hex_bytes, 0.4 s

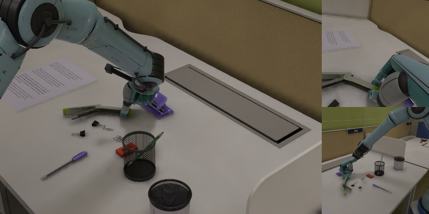R -100 841 1298, -34 94 6, 17 0 99, 0, tips 19 43 147, 20 67 149, 8 52 79, -11 48 71, -25 48 64. Camera 1609, 0 54 84, 100 0 0

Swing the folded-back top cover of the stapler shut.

8408167A28787138A7FFB80080080080080080080180F7D97F580B7E37FA80D7E9
